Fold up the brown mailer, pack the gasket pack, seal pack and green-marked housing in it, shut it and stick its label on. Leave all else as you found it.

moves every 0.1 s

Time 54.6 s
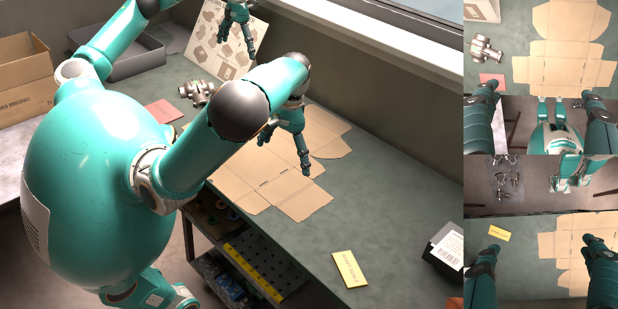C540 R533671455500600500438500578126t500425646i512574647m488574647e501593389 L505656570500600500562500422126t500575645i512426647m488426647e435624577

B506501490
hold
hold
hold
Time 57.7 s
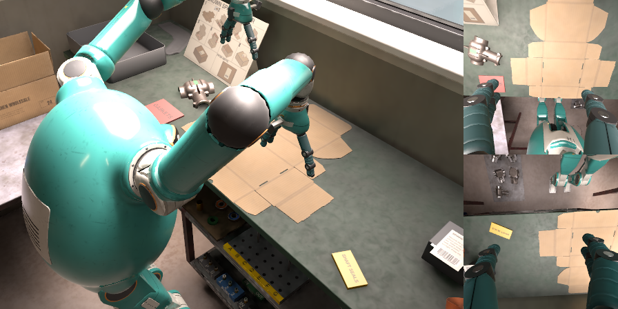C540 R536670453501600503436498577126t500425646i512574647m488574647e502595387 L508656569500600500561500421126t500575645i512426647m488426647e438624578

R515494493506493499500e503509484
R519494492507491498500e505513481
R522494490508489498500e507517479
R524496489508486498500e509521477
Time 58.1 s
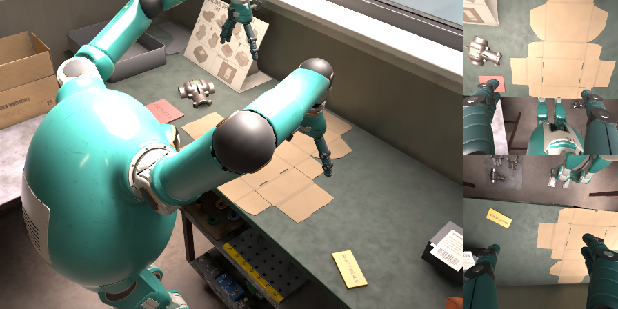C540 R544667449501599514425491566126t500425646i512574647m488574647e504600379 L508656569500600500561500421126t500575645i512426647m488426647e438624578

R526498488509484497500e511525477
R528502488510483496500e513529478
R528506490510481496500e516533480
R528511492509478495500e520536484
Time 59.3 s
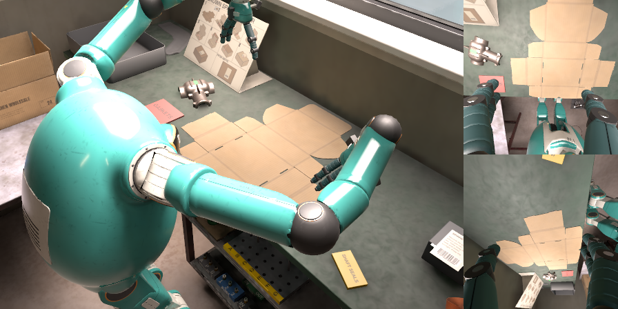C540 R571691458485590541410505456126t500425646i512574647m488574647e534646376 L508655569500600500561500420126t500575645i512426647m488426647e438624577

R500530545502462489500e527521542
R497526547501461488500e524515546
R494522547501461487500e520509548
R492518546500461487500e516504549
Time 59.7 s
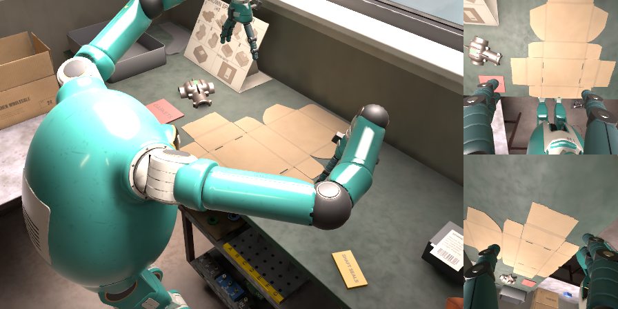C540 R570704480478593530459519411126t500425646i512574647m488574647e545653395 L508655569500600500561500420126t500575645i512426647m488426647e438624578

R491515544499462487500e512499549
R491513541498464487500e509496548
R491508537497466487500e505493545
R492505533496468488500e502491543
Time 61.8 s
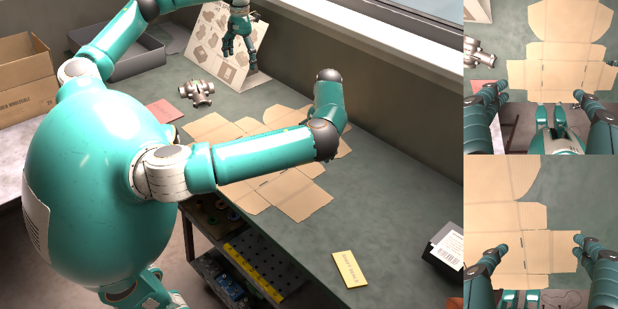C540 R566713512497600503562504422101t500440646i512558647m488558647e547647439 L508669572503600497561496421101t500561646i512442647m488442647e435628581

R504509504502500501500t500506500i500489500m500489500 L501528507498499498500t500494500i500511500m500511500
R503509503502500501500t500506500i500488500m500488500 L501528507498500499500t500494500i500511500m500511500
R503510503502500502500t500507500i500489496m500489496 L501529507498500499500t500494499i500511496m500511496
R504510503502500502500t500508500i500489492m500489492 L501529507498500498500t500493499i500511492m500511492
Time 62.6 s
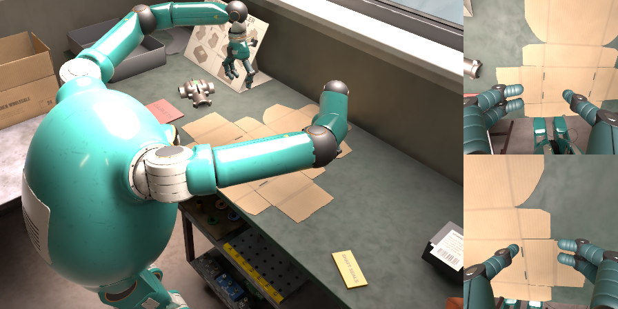C540 R569722515493599509562511423056t500459641i512532632m488532632e547653441 L509693578507599491561488421057t500542641i512468632m488468632e430642587

R504510503502500501500t500511487 L501529507498500499500t500489487i500501499m500501499
R504510503502500501500t500512494i500496498m500496498 L501528507498499498500t500490495i500502499m500502499
R504510503502500501500t500498501i500500499m500500499 L501528507498499498500t500490501i500508498m500508498
R504510503502500501500t500499499i500501500m500501500 L500529507498500498500t500503502i500501500m500501500
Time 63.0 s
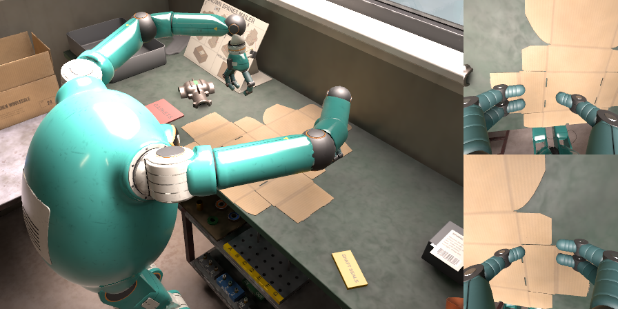C540 R571726516491599511562515423046t500466635i512530630m488530630e547656442 L509706581509599488561485422040t500530635i512472630m488472630e429648589

R504510503502500502500t500501497i500499500m500499500 L501529507498500498500t500501496
R504510503502500502500t500509496i500493498m500493498 L501528507498500498500t500503496i500496501m500496501
R504510503503500501500t500499500i500501500m500501500 L501528507498500499500t500500496
R503510503503500501500t500499499 L501529507498500499500
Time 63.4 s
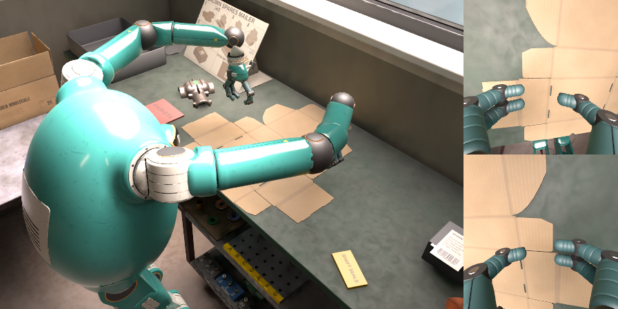C540 R572730517489598514562518423039t500471631i512527629m488527629e546660443 L510717583511598485561482423046t500532631i512470631m488470631e428655590

R503510503502500502500 L501529507498500498500
R504510503502500502500 L500529507498500498500
R504510503502500501500 L500528507498499498500
R504510503502500501500 L501528507
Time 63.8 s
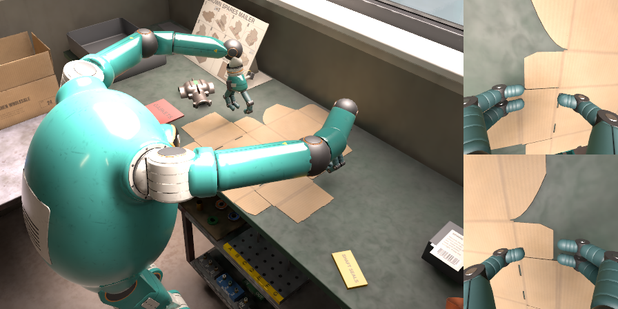C540 R574735519486597518561522424045t500468630i512531630m488531630e546663445 L510731587514597482561477424046t500532630i512469631m488469631e428662590

R503510503502500501500 L501527506499500498500
R503506501 L501517504
L500505502
L500499500500500500500
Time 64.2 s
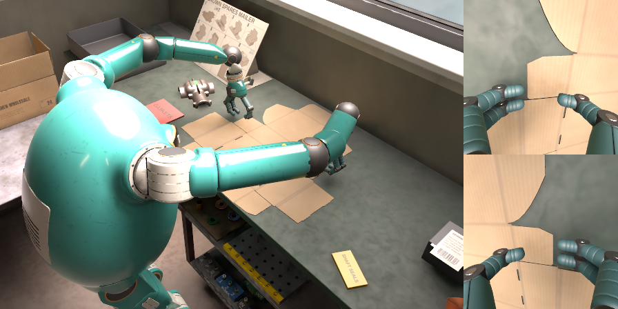C540 R575737519486597519561524424045t500468630i512531630m488531630e545665446 L510737588515597481560476424046t500532630i512469631m488469631e428667589

hold
R500502500 L500502500
R501507502 L500507499
R502513503 L499513498
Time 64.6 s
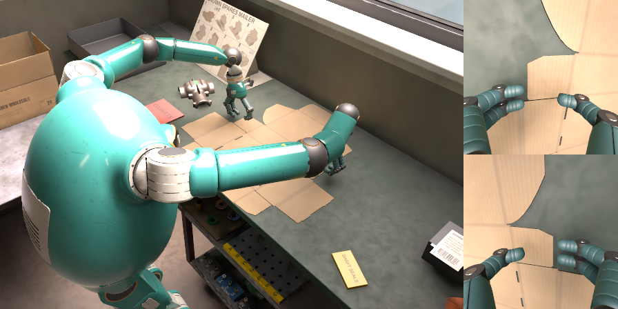C540 R575739520486597519561524424045t500468630i512531630m488531630e545666446 L510739588515597481560476424046t500532630i512469631m488469631e428667589

R501515502 L499515498
R501513501 L500513499
R499509502 L501509499
R498506503 L502506497
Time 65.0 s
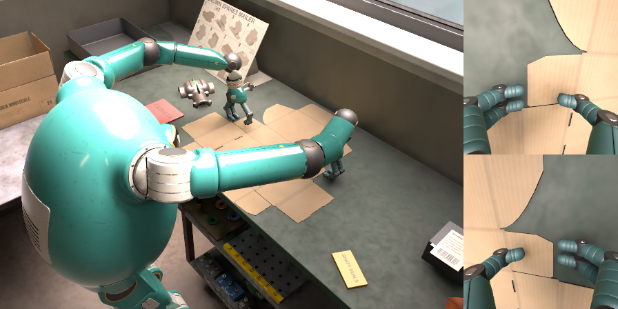C540 R575743521486597519561524425045t500468630i512531630m488531630e543669449 L510743587515597481560476424046t500532630i512470630m488469630e429670588

R497503504 L503505495
R496502505 L504505493
R495502506500500501500i500500501m500500501 L505505493
R495502506 L505504493
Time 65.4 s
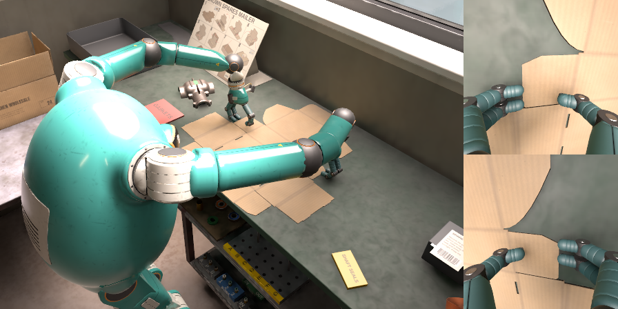C540 R574744522486597519561524424046t500468630i512532630m488532630e543670450 L511743586515597482560477424047t500532630i512468630m488468630e430670587

R496502505 L504504494
L503505495i500501502m500501502
Ri500498501
Ri500497501m500497501 Li500502502
R497502504 L502504496i500503502m500503502
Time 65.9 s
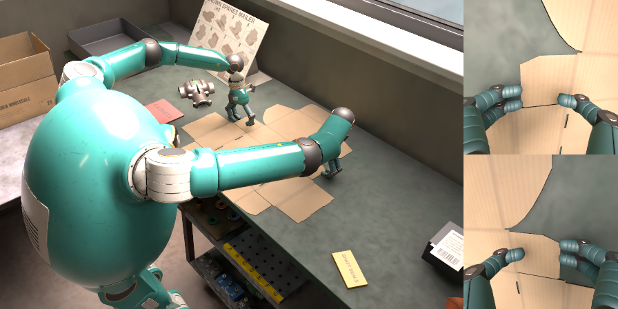C540 R573744522486597518561523424047t500468630i512533631m488533630e543669451 L512743585514597483561477424048t500532630i512467630m488467630e431670587

R498498503503500502500m500496501 L502500496496501498500
R499494502505500504500i500496500 L502494497494501496500i500504502m500504502
R499490502505499505500 L502490497494500495500
R498487503505499504500i500495499m500495499 L502487497495500495500i500505500m500505500
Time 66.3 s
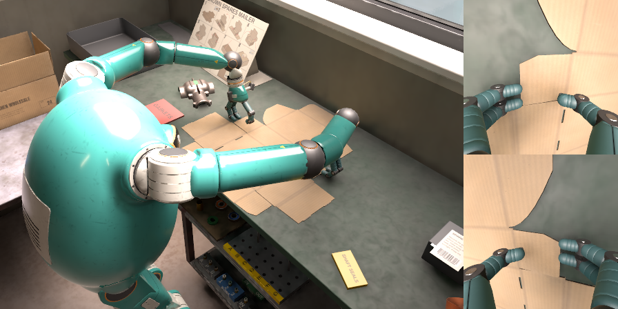C540 R574742522482596522560529425047t500468630i512533632m488533632e544670449 L512741585518596477560471425049t500532630i512466633m488466633e428670588

R497486503505500503500 L502486496496500496500i500506499m500506499
R495487504i500494499m500494499 L503487495497500498500i500506498m500506498
R494487505 L505487493i500507497m500506497
R493486507499499500500m500494499 L506486491500501500500m500507497
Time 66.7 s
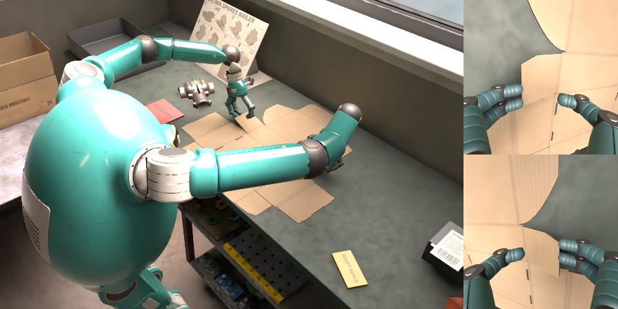C540 R573735523480595526559532426047t500468630i512532632m488532631e545667446 L512734585520595475559467426047t500532630i512468632m488468632e427668589

R491485510498499499500i500494498 L509485488502501501500
R488485514498500498500m500494498 L511485486502500502500i500506498m500506498
R485486517498500499500 L514485482
R482487520500500501500i500495499 L516486479499501500500
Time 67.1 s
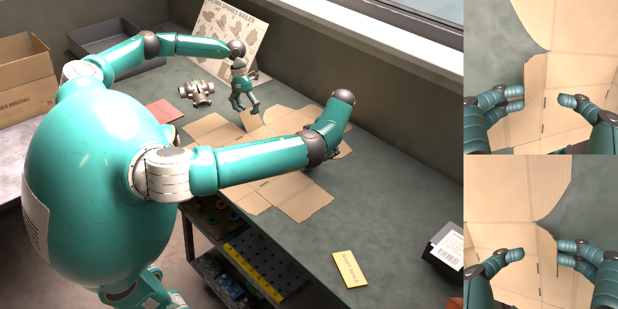C540 R569727528483596523560528425044t500468630i512529629m488529629e544662449 L516726580519596478560471425044t500532630i512471629m488471629e430664588

R480489523504499504500 L519489476495501497500
R478493524508499507500i500498501 L520493474492501494500i500502501m500502501
R478498525510500509500i500501502m500500503 L520499474490500492500i500499502m500499502
R480503524511500510500i500503503m500503504 L519503475489500492500i500497503m500496503
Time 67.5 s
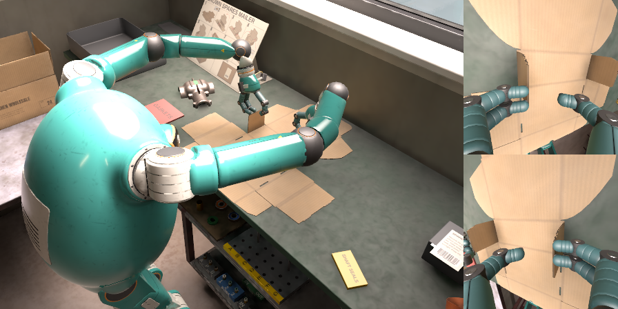C540 R562723537476592531558540429039t500468630i512524628m488524628e543663452 L523722571525592469557460428039t500532630i512476627m488476627e434664586

R482509522510500509500i500505503m500505504 L517509477489500492500i500494504m500494504
R483511521508500507500i500505502m500506503 L517512479491500493500i500495503m500495503
R484513520505500504500 L516513481495500496500i500496502m500497501
R486518517i500502500m500503500 L514518482i500497501
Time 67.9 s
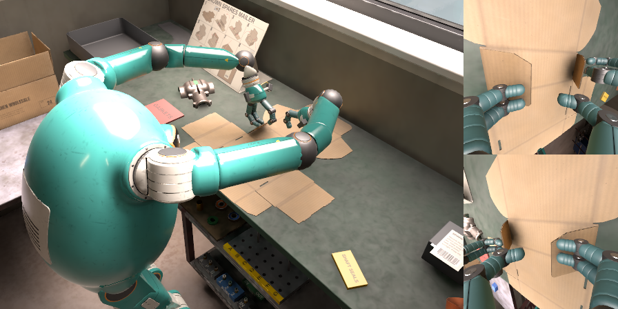C540 R553729547467585541553553434045t500468630i512530631m488531632e540669456 L531728560533585458553447434046t500532630i512469631m488470631e437671584

R488522514 L512522485
R491524512 L509523488i500498500
R494522508 L506521492i500499500
R497514504 L503515496
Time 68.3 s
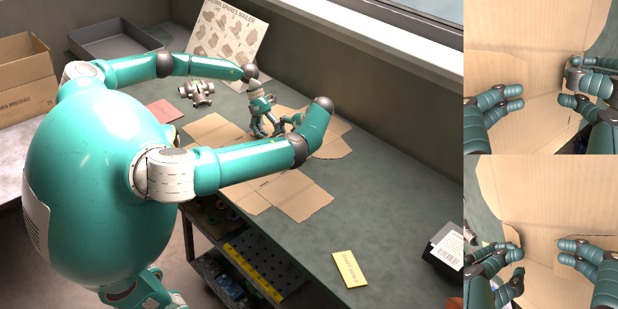C540 R550737551467585541553553434046t500468630i512531631m488532632e536674462 L535736556533585458553447434047t500532630i512468631m488469631e441676579

R501497498m500500499 L499498502
R505482492 L494482507
R512472486 L489472515i500501500
R516471480500500499500 L483471520
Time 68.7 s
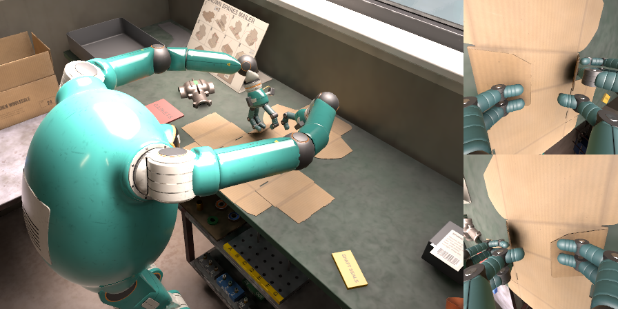C540 R553731548467585542553553434046t500468630i512531631m488532631e539671458 L533730559533585459553447433047t500532630i512468631m488469631e439673582

R516477474497500497500 L478478522503500502500
R516484470494500495500m500499500 L476484521506500505500
R514490466492500495500 L473489520507500506500
R511495462493500495500 L469494520506500506500
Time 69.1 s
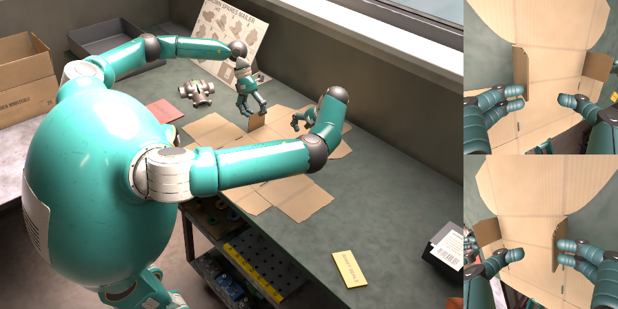C540 R560723534474590534556543430045t500468630i512531631m488531631e545664447 L521722569528590466556456430046t500532630i512469631m488469631e431666588

R505503456494500496500e512489462 L463503518505500505500
R501511451495500496500 L457510516505501504500
R498514449495500497500 L455514514505501504500e464494512
R498514449495500497500 L455514514504500504500e465492509
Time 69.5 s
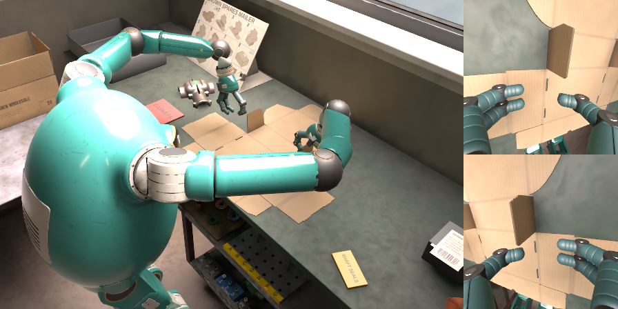C540 R560727512479594527559534427045t500468630i512531631m488531631e549660429 L502726577522594473558465426046t500532630i512469631m488469631e417663594

R498515449495500497500 L455515515504500505500
R498515449495499497500 L455515515504500504500
R499516450495499497500 L456516514504500504500
R501515452496500497500 L457515516504500504500
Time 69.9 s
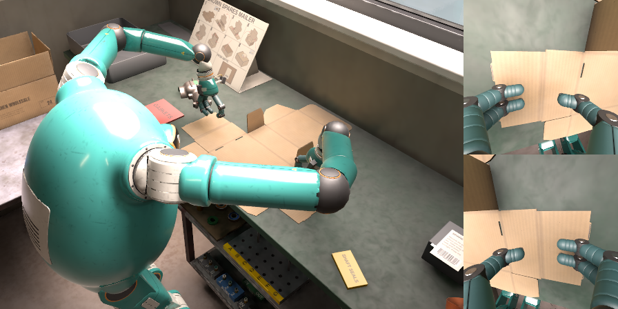C540 R560734490484596521561526425045t500468630i512531631m488531631e549658411 L483732583517596479560473424046t500532630i512469631m488469631e401661596

R507516456497500498500 L462515520
R513516464 L470515521501500501500
R510510479 L483510514
hold
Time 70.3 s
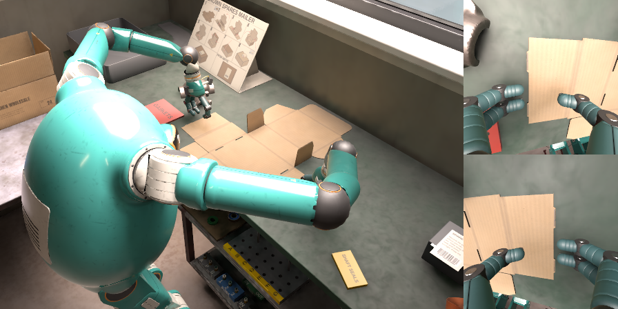C540 R563739477485597519561524425045t500468630i512531631m488531631e546658400 L472737590516597481560475424046t500532630i512469631m488469631e391660596

R501500500
hold
R500502500 L501501500
R500507500 L502507499
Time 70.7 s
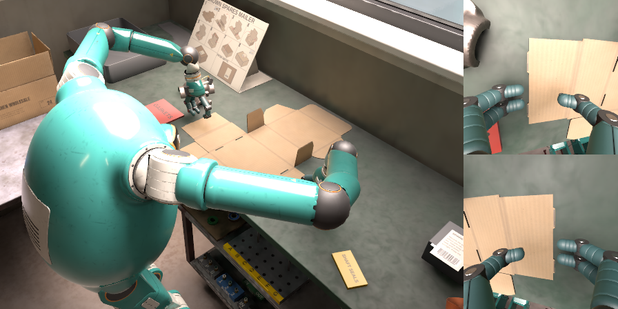C540 R563739477485597519561524425045t500468630i512531631m488531631e546658400 L472738590515597481560475424046t500532630i512469631m488469631e391660596

R501512501 L502512497
R501514501 L501514498
R500512501 L501512499
R498508502 L502508498
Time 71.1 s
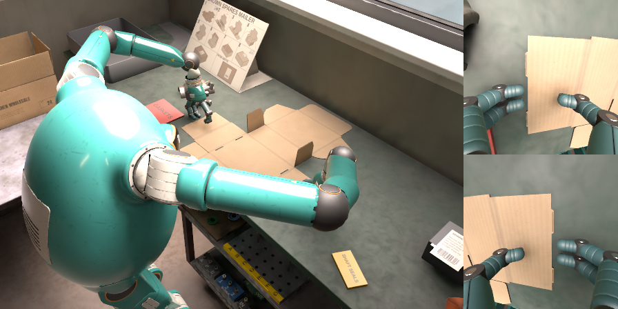C540 R564744478485597519561524425045t500468630i512530630m488530630e547661402 L473743590515597481560476424046t500532630i512469631m488470631e393663596

R497505503 L503505496
R496505505m500501501 L504505494m500499500
R495505506i500501501 L505505493
R494505506i500502501 L505504493i500499501
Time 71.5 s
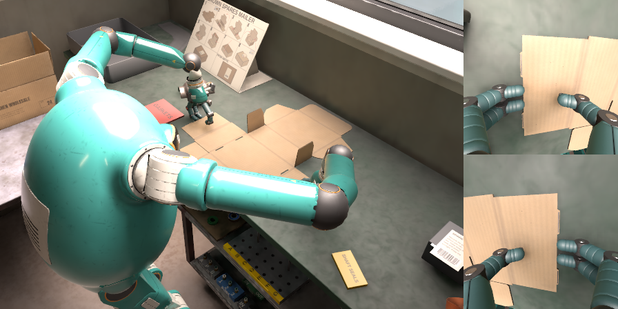C540 R562744479486597519561523424045t500468630i512530630m488530629e547661403 L474743588515597482561477424046t500532630i512469630m488469630e394663596

R494505506m500502502 L505504493
Lm500499502
Ri500500502
R496505503 Lm500501502
Rm500499503 Li500502502m500502502
R496504503i500498502m500498503 L503504496
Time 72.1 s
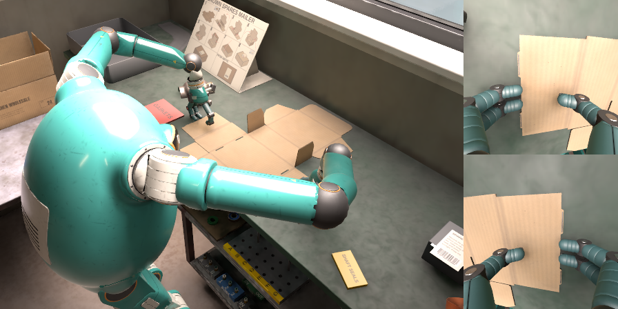C540 R562744480487597518561523424047t500468630i512533630m488533630e547661403 L475743588515597482561477424048t500532630i512467630m488467630e395664596

R497499502503500503500 L502498496497500498500i500503502m500503502
R498494501505500504500i500497502e499496494 L502493497495500497500
R498490501505500505500m500496501 L502489497494500496500i500504501m500504501
R498487501505500504500i500496500 L502486498495501495500i500505500m500505500
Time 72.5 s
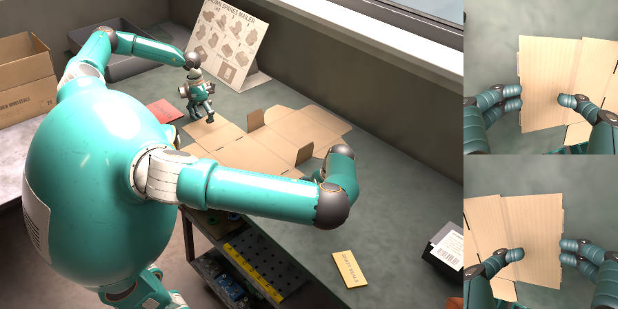C540 R562742480484596521560527425048t500468630i512534632m488534633e547660401 L475741587517596479560473425049t500532630i512466632m488466632e393663596

R497487502505500503500i500495499m500495499 L502486497496501496500i500506499m500506499
R496487504504500503500i500494499m500494499 L503487496497500497500
R495486506501500502500i500494498m500494498 L504486494498500499500i500507498m500506498
R493485508500500500500m500493498 L506485492499500500500m500507498
